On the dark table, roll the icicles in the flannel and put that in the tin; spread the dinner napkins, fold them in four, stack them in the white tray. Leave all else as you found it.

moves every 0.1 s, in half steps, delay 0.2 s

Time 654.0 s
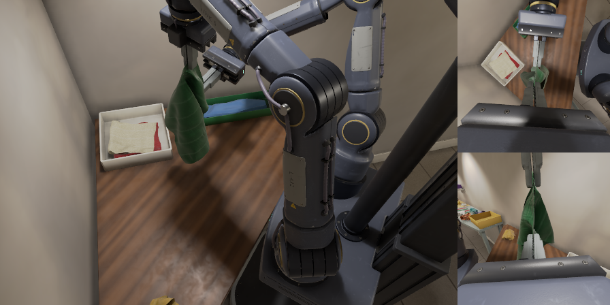C552 R485639411443515419418491557002e583586445 L482616405498599513582509443003e532579341

L501496497
hold
hold
hold
hold
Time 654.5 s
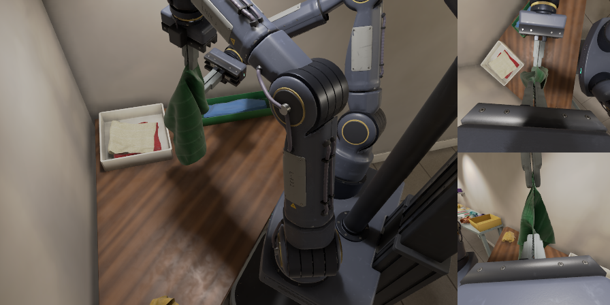C552 R486639411442513420419491557002e583587446 L482616405498599512582509443003e533579341

hold
hold
hold
hold
hold
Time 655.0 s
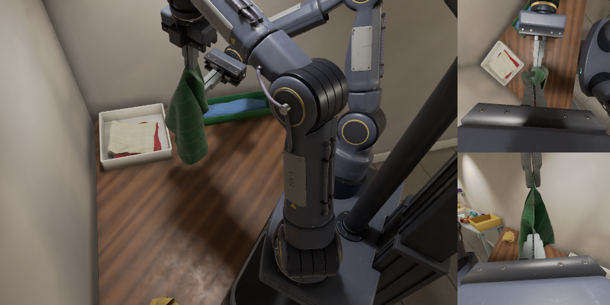C552 R486639411442513420418491557002e583587446 L482616405498599512582509443003e533579341

hold
hold
hold
hold
hold
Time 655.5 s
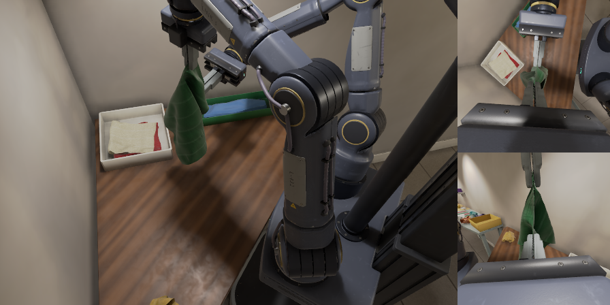C552 R486639411442513420418491557002e583587446 L482616405498599512582509443003e533579341

hold
hold
hold
hold
hold
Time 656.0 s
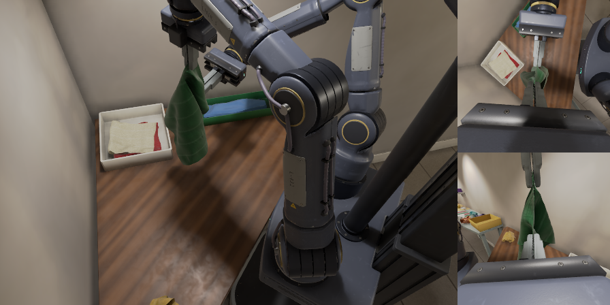C552 R486639411442513420418491557002e583587446 L482616405498599512582509443003e533579341

hold
hold
hold
hold
hold
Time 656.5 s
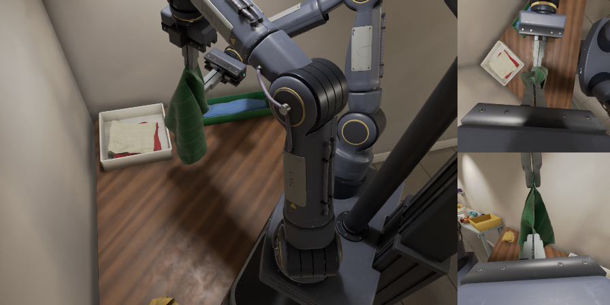C552 R486639411442513420418491557002e583587446 L482616405498599512582509443003e533579341

hold
hold
hold
hold
hold
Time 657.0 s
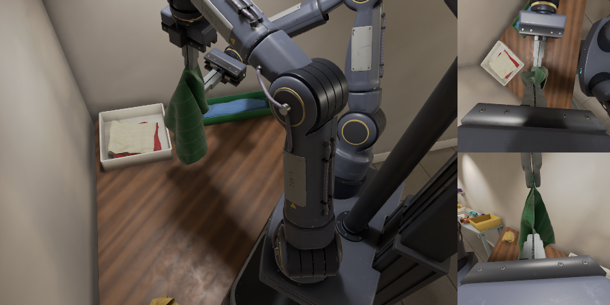C552 R486639411442513420418491557002e583587446 L482616405498599512582509443003e533579341

B497500500
B487500500
B472500500
B458500500
B450500500
B448500500
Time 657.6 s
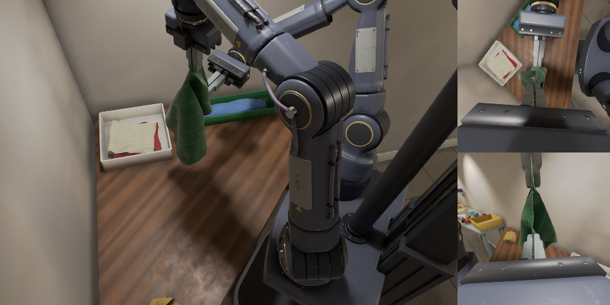C552 R490640408442513419418492557002e588587443 L486616402498599512582508443003e538579338

B454500500
B467500500
B482500500
hold
hold
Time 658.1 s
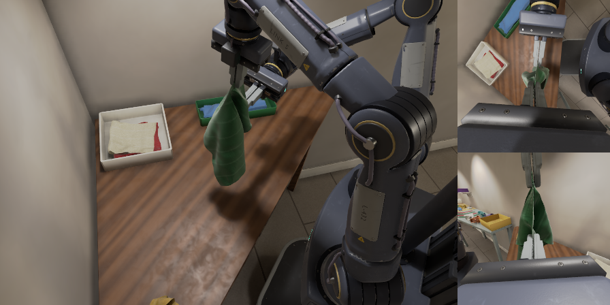C552 R513639395442513420419491557002e610587431 L509615390497599512582509443003e559579326

hold
hold
hold
hold
hold
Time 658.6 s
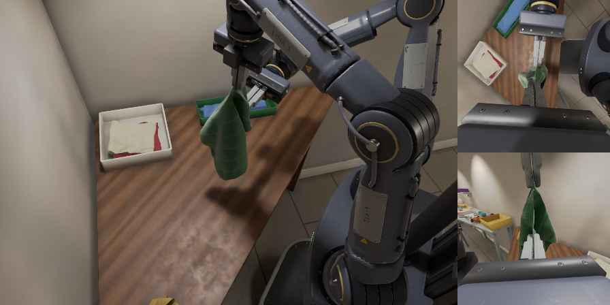C552 R514639395442513420418491557002e611587430 L509616390498599512582509443003e561579326

R501498497500500500500 L501498497
hold
hold
hold
hold
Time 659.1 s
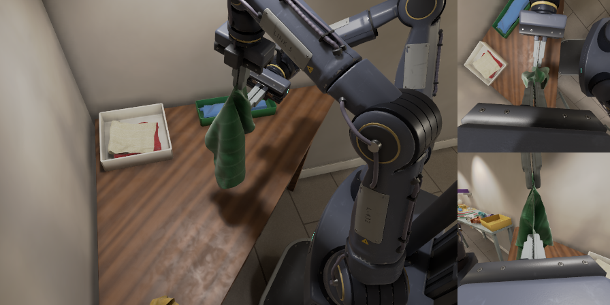C552 R514639395442513420419492558002e611587430 L510616389498599512582509443003e561579325

hold
hold
hold
hold
hold
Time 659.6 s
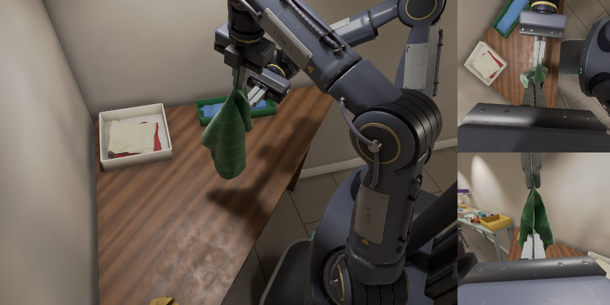C552 R514639395442513420419492558002e611587430 L510616389498599512582509443003e561579325

hold
hold
hold
hold
hold
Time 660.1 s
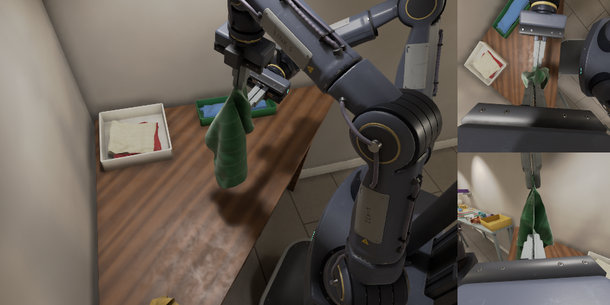C552 R514639395442513420419492558002e611587430 L510616389498599512582509443003e561579325

hold
hold
hold
hold
R501498502506498499500 L500498496504498495500
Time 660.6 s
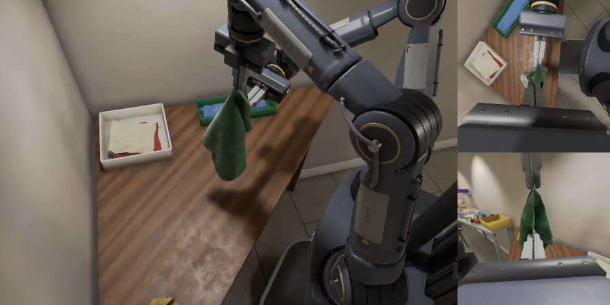C552 R514639395442513420419492558002e611587430 L510616389498599512582509443003e561579325

R501492506511496496500 L496498493509494491500
R499484510519492494500 L492498486515490485500
R498480513524490494500 L491498484519488480500
R499478514526488493500 L490498485521488477500
R500476516527488492500 L491500489521488477500
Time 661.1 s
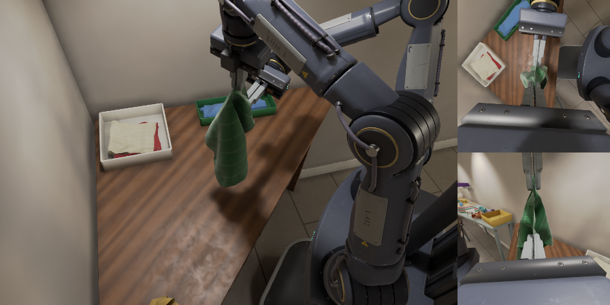C552 R513637397446523419416488553002e612585428 L508616388505598520585506448003e558578321

R500476516529490495500 L493502492520486478500
R503480514530492500500 L499502494516486480500
R504482511530492504500 L501502497512488484500
R506482510530492509500 L502502499508488489500
R506484510532492512500 L502502499506486490500
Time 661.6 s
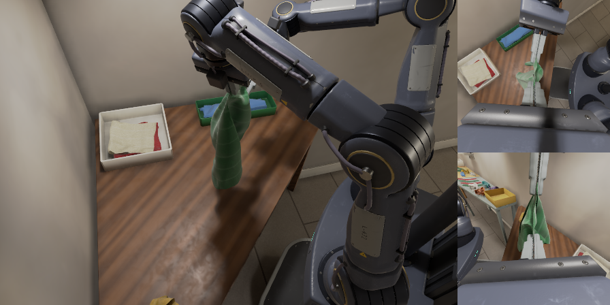C552 R513632401454544423411481542002e612584425 L506616386520591537591497459003e554578315

R506484510532494512500 L503502501506486490500
R508484510532494512500 L503502501506488490500
R506484510532492512500 L504502503506488490500
R506484510534492511500 L504502503506488490500
R506484510532494512500 L505502504505488488500
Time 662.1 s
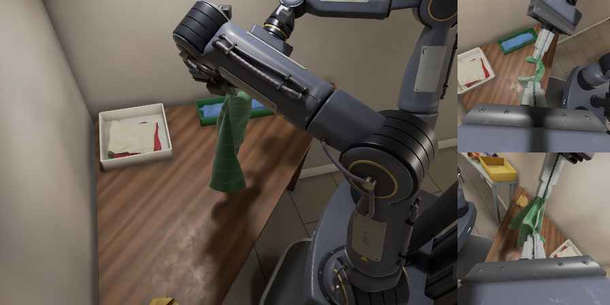C552 R514628405454561436412462527002e617581422 L506617387524586546595489469003e554578312

R508484510532494512500 L505502504505488488500
R509484511532492512500 L506504503506488490500
R509484511534492511500 L505504504506486490500
R509484511534494511500 L507502505506486490500
R506484510532494512500 L506502506506488490500
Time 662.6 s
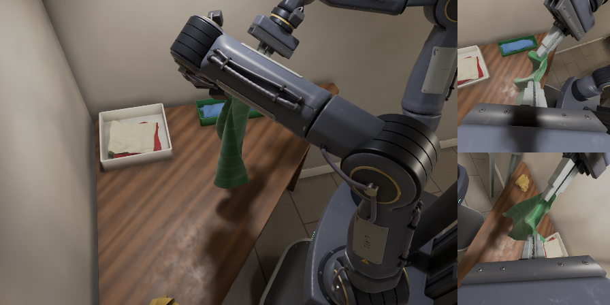C552 R516624408450573453416447507002e622580418 L507618388527580553596481480003e554577310

R506484510532492512500 L506502506506488490500
R508488510533490509500 L506504506504488491500
R508488510533490509500 L507502505504490491500e507498501
R507488508530488509500 L506502503504490491500
R506488506532486508500 L507502505502492492500
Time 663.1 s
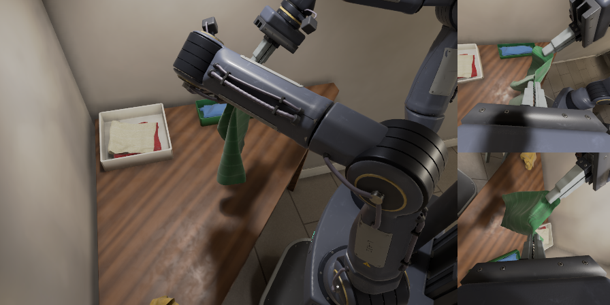C552 R517620412444579475423440480002e628578415 L509620391529574561595471491003e555577308

R504490507532486508500 L506502506501492490500
R506492506531488506500 L506502506501492490500
R506492506531488506500 L507502505502492492500
R506490506532486508500 L507502505502492492500
R506488506532486508500 L507502505502492492500
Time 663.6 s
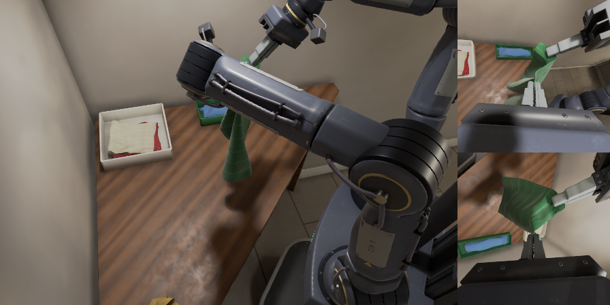C552 R518618414441580492431445454002e631578414 L510621393530570565593462497003e555576307

R506490506532486508500 L508502507502490492500
R506490506531486506500 L508502507502490492500
R507490505531486506500 L508502507501492490500
R506490506532488508500 L507502508501492490500
R506492506532488508500 L506504506502492492500
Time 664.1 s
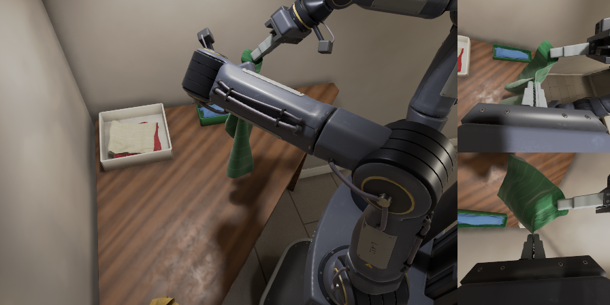C552 R519615415436577506441456432002e634578413 L512621395531566569589455503003e556576306

R506490506532486508500 L507504505502492492500
R506490506531486506500 L507502505502492492500
R507492508531486506500 L507502508500490491500
R507490508532486508500 L506502506500490491500
R507490508532488508500 L506504506502492492500
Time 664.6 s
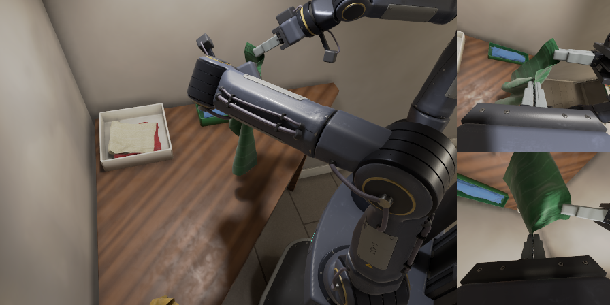C552 R520613417429567520455478414002e640579412 L515622398532561573584447508003e556576306

R506490506529488507500 L505504504502492492500
R506492506523490503500 L504502503502492495500
R506494506515494503500 L503502501501494497500
R506496503508498502500
R505498502
